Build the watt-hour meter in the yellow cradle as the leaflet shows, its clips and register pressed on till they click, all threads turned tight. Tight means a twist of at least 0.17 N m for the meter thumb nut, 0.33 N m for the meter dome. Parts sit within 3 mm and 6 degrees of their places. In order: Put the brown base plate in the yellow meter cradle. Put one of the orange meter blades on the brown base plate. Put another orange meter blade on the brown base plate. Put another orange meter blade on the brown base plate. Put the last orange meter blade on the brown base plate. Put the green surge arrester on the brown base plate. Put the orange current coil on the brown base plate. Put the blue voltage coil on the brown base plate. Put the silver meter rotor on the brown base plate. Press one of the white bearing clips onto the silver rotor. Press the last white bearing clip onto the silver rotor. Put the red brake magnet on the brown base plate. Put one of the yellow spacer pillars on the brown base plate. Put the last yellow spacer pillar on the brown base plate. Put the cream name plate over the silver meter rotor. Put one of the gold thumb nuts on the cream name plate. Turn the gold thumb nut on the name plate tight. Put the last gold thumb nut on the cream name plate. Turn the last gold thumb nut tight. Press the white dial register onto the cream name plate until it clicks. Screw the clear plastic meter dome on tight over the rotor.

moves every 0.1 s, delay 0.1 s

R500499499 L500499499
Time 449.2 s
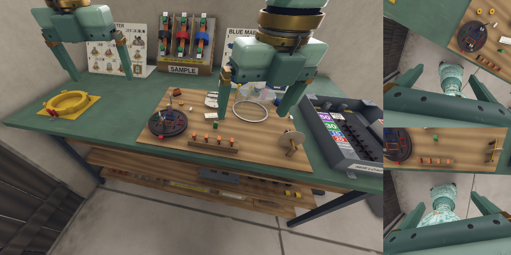C545 R529546303500600499600500506110e599500286 L448540330500600500600500506110e399503280 E497546

R500496499 L500496499e501493497
R500489498e500493499 L500489498e503481492
R500481497501500500500e499487498 L500480497501500500500e505472490
R500476498e499481496 L501474498e507468490
R500474499e498478495 L501474499e508469492
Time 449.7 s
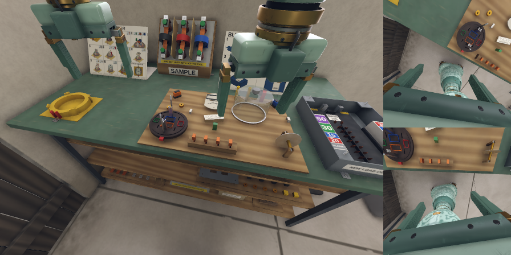C545 R529545305500600500600500506110e598502288 L448539331500600500600500506110e400501280 E497546

R500476500e498478495 L500476500e507472493
R500480501e499480495 L499480501e506476495
R500487501e499484497 L500487501e504482497
R500495501499500500500 L500495501500500500500e502491500
hold
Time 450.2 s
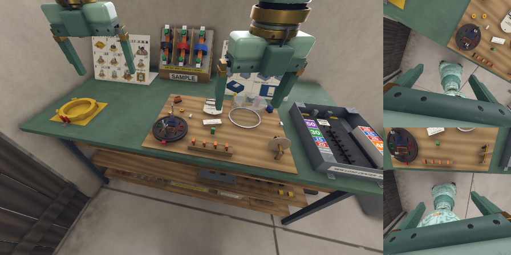C545 R528546310500600500600500506110e597503290 L448540337500600500600500506110e403498281 E497546

R500500501500500500500
L500499500500500500500
hold
hold
L500499499 B501502495
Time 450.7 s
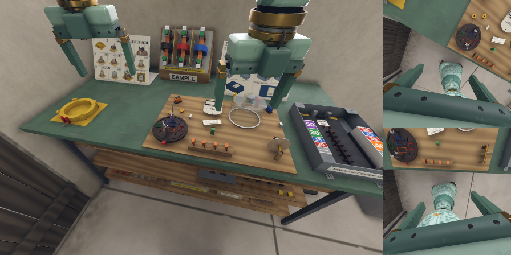C545 R528546310500600499600500506110e597502290 L448541337500600500600500506110e403498281 E497546

B503505486
B505508476
B507512467
B509515458
B511517450
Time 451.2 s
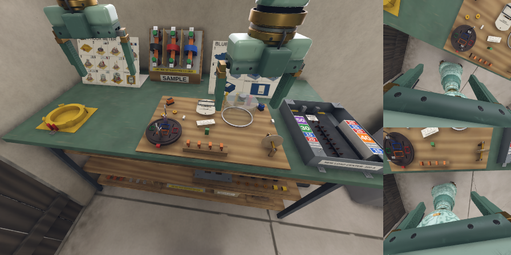C545 R528546310500600499600501506110e597502290 L448541337500600500600500506110e403498281 E497546

B512520443
B514522437
B516524430
B516525427
B517526423
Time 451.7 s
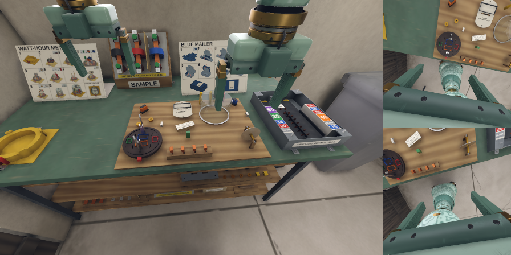C545 R528546310500600499600500506110e596502292 L448541337500600500600500506110e403498278 E497546

B517526423
B518527422
B518527422
B517526425
B516524429
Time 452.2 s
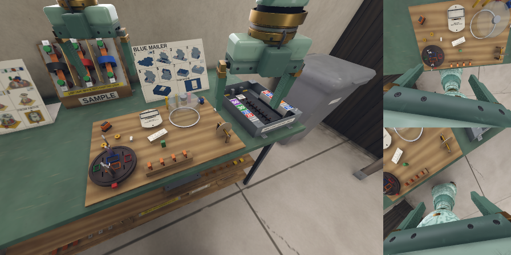C545 R528546310500600499600500506110e597502292 L448541337500600500600500506110e403497278 E497546

B515523432
B513521438
B512519444
B510517452
B509514460
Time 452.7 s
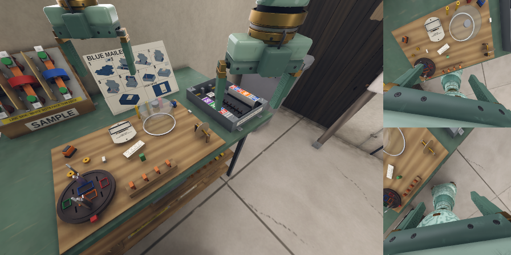C545 R528546310500600499600501506110e597502292 L448541337500600500600500506110e403497279 E497546

B507511470
B504508479
B502504488
hold
hold
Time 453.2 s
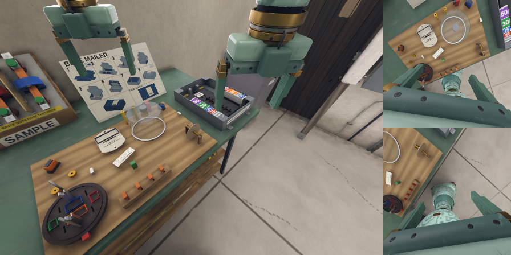C545 R528546310500600499600500506110e597502290 L448541337500600500600500506110e403497281 E497546

hold
hold
R503506498500501500500
R507514497500502500500
R513524496500504500500
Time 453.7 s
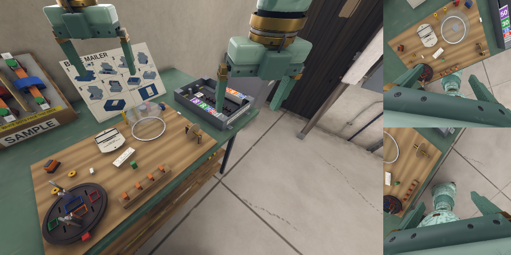C545 R529547310500600499600500505110e598503290 L448541337500600500600500506110e403497281 E497546

R517535495500507500500
R522546493500509500500
R526554491500509500500
R527557489500510500500
R526558489500510500500
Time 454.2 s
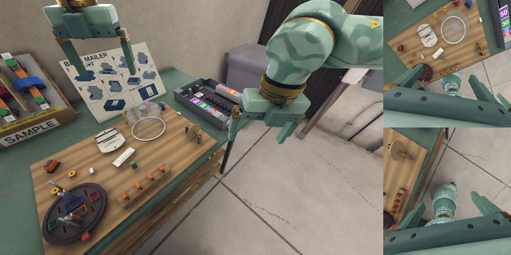C545 R541572307500600499599500490110e609516288 L448541337500600500600500506110e403498281 E497546

R525559489500510500500
R524560489500510500500
R521560489500510500500
R517559488500510500500
R512560486501510500500
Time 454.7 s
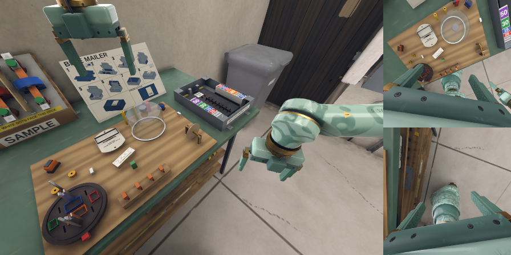C545 R553606301499600498595500470110e621535281 L448541337500600500600500506110e403497281 E497546

R509562485501510499500
R505562485500510500500
R502563486500511500500
R501564487500510500500
R501564488501509500500e488534502
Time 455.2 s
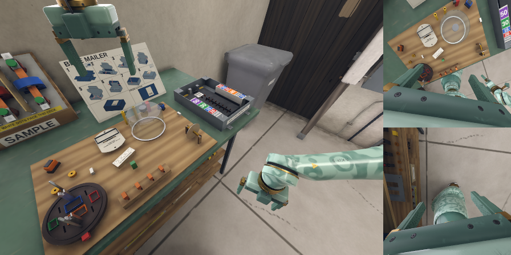C545 R557642293500600498587499451110e621553279 L448541337500600500600500506110e403497281 E497546

R501564487501508500500e486534501
R501562486501506500500
R502561482500504500500
R503560480500503501500
R503560476
